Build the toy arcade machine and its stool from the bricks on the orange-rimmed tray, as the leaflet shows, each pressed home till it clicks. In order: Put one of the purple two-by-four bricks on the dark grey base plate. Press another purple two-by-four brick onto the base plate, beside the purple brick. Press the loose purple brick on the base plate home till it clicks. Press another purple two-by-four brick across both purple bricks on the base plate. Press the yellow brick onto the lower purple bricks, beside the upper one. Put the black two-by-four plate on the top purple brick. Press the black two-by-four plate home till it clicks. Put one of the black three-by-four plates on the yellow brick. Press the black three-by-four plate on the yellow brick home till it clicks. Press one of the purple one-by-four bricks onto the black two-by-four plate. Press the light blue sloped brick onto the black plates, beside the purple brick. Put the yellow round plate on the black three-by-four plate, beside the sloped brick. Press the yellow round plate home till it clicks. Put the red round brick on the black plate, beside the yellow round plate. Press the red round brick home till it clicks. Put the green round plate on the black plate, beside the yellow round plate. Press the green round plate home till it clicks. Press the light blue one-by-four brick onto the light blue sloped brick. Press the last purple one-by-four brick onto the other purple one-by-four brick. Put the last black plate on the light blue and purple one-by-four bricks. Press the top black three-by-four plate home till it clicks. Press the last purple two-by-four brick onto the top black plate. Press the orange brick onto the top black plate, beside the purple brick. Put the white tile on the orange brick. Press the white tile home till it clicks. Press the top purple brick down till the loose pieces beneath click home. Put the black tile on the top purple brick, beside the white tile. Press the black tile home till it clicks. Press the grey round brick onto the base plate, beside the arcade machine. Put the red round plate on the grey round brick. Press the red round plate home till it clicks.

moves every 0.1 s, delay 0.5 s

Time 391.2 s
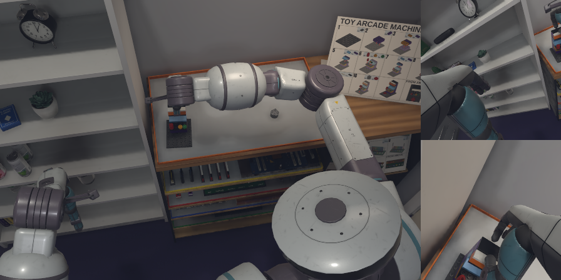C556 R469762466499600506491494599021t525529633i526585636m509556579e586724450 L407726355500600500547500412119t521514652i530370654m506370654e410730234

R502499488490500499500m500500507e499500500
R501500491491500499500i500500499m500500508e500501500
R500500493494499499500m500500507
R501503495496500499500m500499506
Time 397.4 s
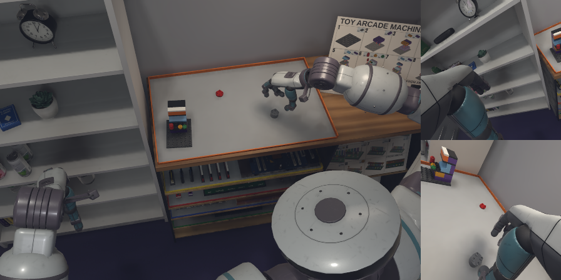C556 R562771477497600504425495566078t524502653i529621655m506579643e692738424 L407726355500600500547500412119t521514652i530370654m506370654e410730234

Rt500506501i500496501m500499500
R500501500t500511502i500492501m500494500
R499503500t500513501i500489501m500491500
R499505499t500512501i500490500m500489500
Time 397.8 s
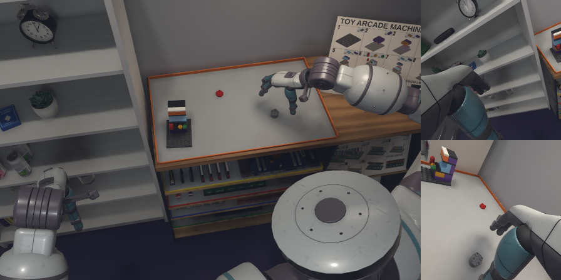C556 R562771477497600504425495566119t522487652i533629654m509629654e692738424 L407726355500600500547500412119t521514652i530370654m506370654e410730234

R499506499t500511500i500490500m500489500
R500507498t500511500i500490500m500489500
R499507498t500512500i500489500m500489500
R499508498t500512500i500489500m500489500
R499509499t500511500i500489500m500489500
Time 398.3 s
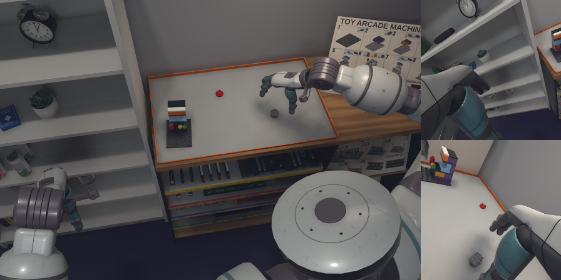C556 R562772477497600504425495566102t522499653i533620655m509622654e692738424 L407726355500600500547500412119t521514652i530370654m506370654e410730234

R500509499t500509500i500489500m500489500
R500508499t500508500i500489500m500489500
R500507500500500501500t500508500i500489500m500489500
R500507500t500507500i500495500m500490500
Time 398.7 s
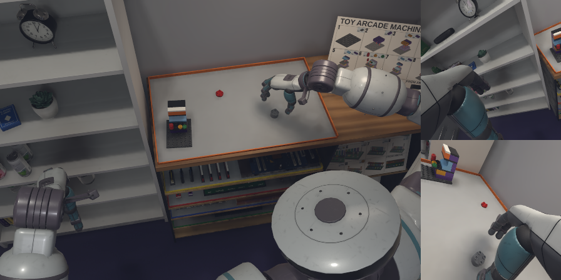C556 R562775476497600504425495566075t522512653i533606655m509608654e692739423 L408726355500600500547500412119t521514652i530370654m506370654e410730234

R500507500t500502500i500495500m500495500
R500507500t500503500m500497500
R500507500t500504499i500495499m500498499
R500506500t499500500i500499500m500499500
